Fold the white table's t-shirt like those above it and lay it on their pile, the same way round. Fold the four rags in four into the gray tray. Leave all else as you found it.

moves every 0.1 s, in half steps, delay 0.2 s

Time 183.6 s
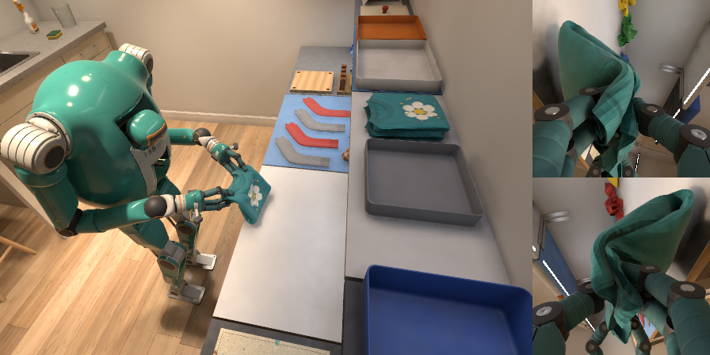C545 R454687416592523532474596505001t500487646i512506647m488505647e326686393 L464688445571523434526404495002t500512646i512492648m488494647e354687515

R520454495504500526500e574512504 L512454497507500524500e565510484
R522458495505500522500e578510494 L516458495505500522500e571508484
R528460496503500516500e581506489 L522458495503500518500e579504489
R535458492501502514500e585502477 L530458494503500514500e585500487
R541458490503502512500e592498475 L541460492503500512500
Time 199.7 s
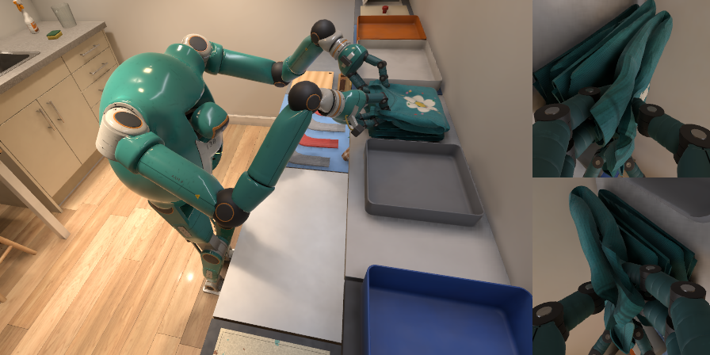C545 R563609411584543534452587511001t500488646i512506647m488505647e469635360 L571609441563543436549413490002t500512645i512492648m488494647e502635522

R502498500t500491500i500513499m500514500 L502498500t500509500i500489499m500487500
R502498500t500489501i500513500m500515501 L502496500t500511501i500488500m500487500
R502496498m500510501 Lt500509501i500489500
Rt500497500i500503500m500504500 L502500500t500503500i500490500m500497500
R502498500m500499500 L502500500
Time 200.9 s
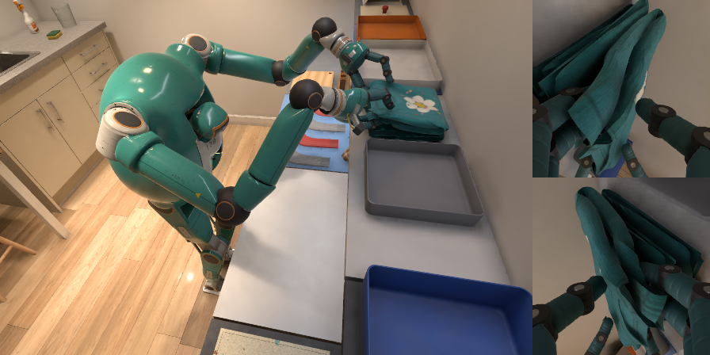C545 R564608411584543534452587511024t500479645i512520646m488520647e469634360 L572608441563543436549413490025t500521645i512478647m488480646e503634522

R492500496 L494504508i500498501
R488500493 L491504514i500498501
R484500491 L489504515
R482500491 L487504517i500498501
R482500491 L485504519
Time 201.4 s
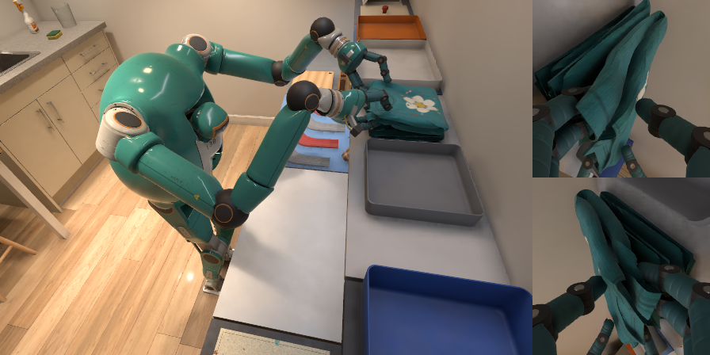C545 R561608410584543534452587511024t500479645i512520646m488520647e468635359 L570608442563543436549413490025t500521645i512479647m488480646e502635523

R480500493 L485500519i500499500
R480500493 L483500517
R480500493 L483500515i500502499
R480500493 L483500515
R482500495 L483500515
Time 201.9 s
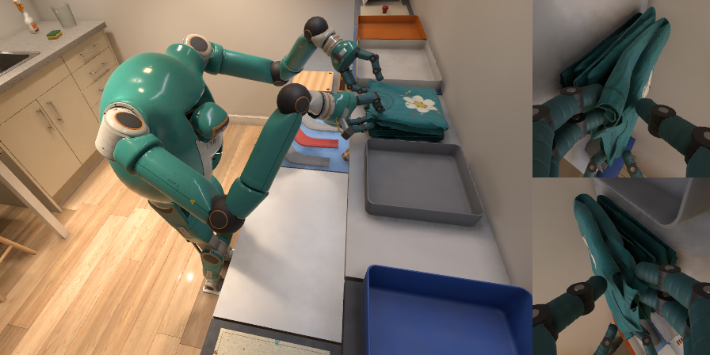C545 R556608407584542534452587511024t500479645i512520646m488520647e465637356 L566609448563543436549413490025t500521645i512478647m488480646e500637528

R482500495 L483500515
R480500495 L483498515i500501500
R480500495 L481500513
R480500497 L481500513
R480498499 L481498511
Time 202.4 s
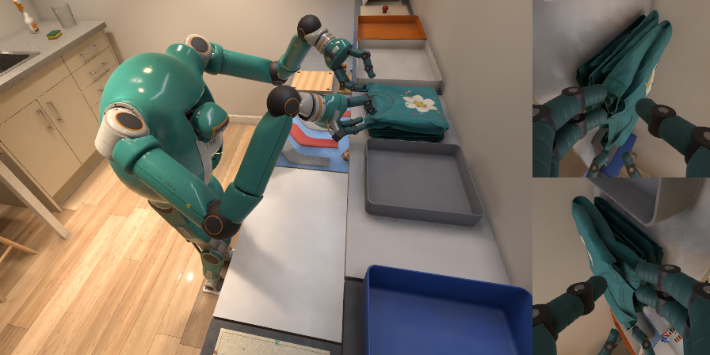C545 R551608406584542534452587511024t500479645i512520646m488520647e463638354 L562608451563543436549413490024t500521645i512480647m488480646e499638532

R480496499 L481496509
R480496499e498504500 L479496509
R480494499 L479494509
R482494501 L479492509
R482492501 L482492507
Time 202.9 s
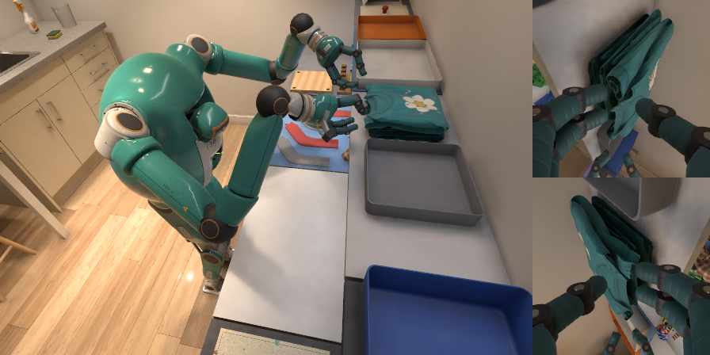C545 R545607405584543534452587511024t500479645i512520646m488520647e461639352 L556607454563543436549413490024t500521645i512480647m488480646e498639535

R486494501 L486494505
R490496501 L490494503
R494496502
hold
L500500500
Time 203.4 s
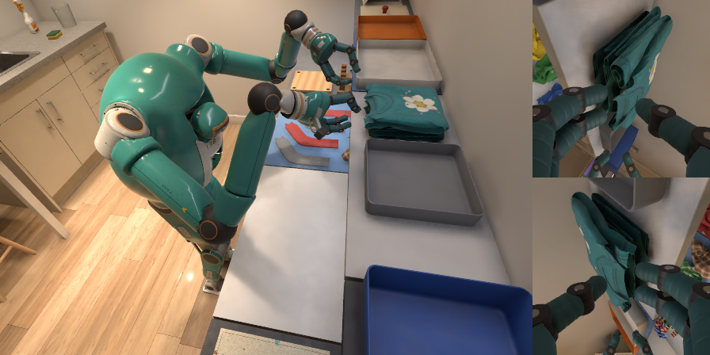C545 R542606406584543534452587511024t500479645i512520646m488520647e461639351 L552606455563543436549413490024t500521645i512480647m488480646e498639536

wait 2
R494504502496498500500 L494504502504502498500
R486510505490496499500 L486508505508502496500
R477516511486494499500 L475514509512504495500
R471520516482492499500 L469520512516508493500e491506518
R467524518478490499500 L465526514519510491500
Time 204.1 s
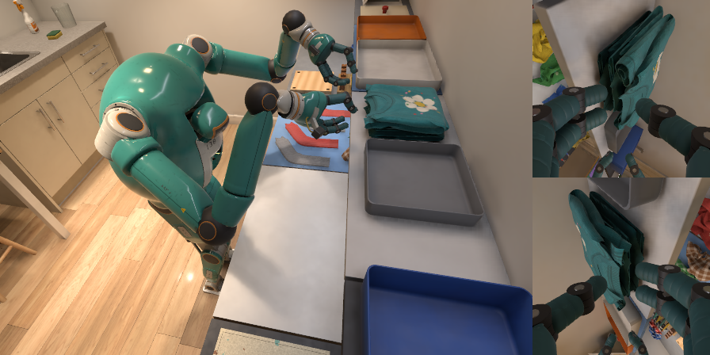C545 R540607406584544533452587506024t500479645i512520646m488520647e460639350 L550607456563544437547413486024t500521645i512480647m488480646e498639537

R467528518476490501500 L465528514521510489500
R471530518476490501500 L469530512523510489500
R479532519476488499500 L475532509523510489500
R487534515476488499500 L486534507523510489500
R491536514474490499500 L490534507523510489500
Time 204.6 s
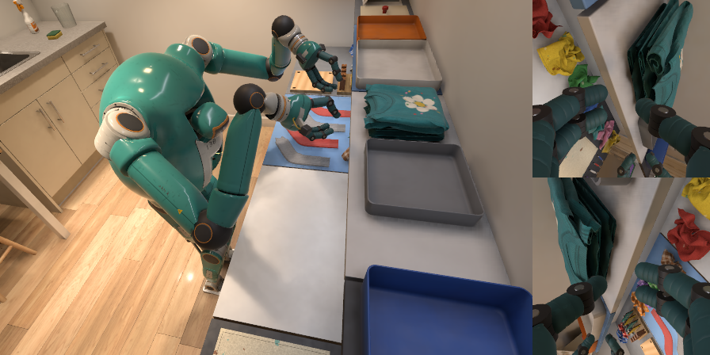C545 R531614411581550531453587483024t500479645i512520646m488520647e458639348 L541614460562550440537413466024t500521645i512480647m488480646e495640544

R493536514474490499500 L492536506523508489500
R495538514474488499500 L494538506523510489500
R495540514476488499500 L494540506523510489500
R495540514476490499500 L494542504523510491500
R497542514474490499500 L496542504523510489500
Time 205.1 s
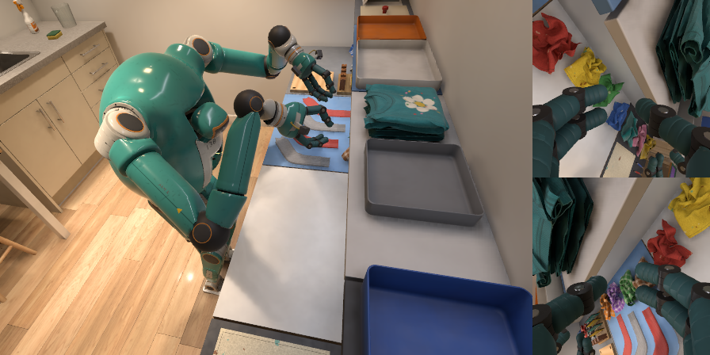C545 R529624415579555527458581458024t500479645i512520646m488520647e457638346 L539624462563556446524420445024t500521645i512480647m488480646e492640549

R499544512474490499500 L496542504523510489500
R499544514476488501500 L496544504523510489500
R497544514476488501500 L496544502523510489500
R499544514474490499500 L498546502523508489500
R501546514474490499500 L498546502523508489500
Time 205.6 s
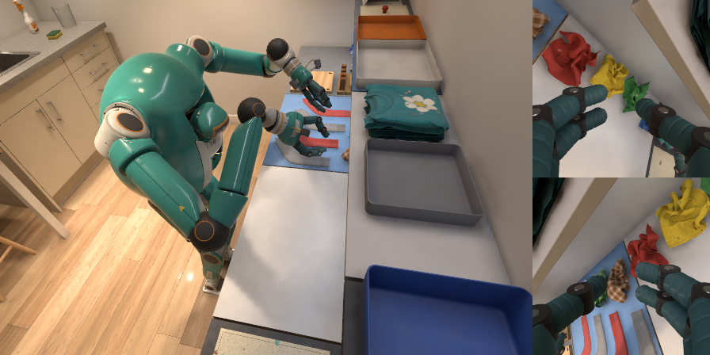C545 R528636418577560521464569437024t500479645i512520646m488520647e457639346 L537636463564560452510432428024t500521645i512480647m488480646e489640553

R503544514476488499500 L500544502523510489500
R503544514476488499500 L500542502523510489500
R505544514476490499500 L502544502523510489500
R507544514476490499500 L504544500523510491500
R509546515474490499500 L508546500523510491500
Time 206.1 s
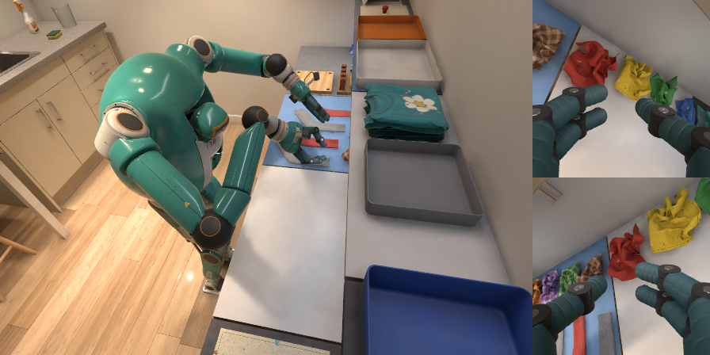C545 R529649422577563514474550418024t500479645i512520646m488520647e459639349 L537649464566563460496450413024t500521645i512480647m488480646e488641555

R511546513474490499500 L510546499521510489500
R515544513476488499500 L512546499521510489500
R515544513476488499500 L512546499523510489500
R517546513476490499500 L514544497523510489500
R519546513474490499500 L516546497523510489500
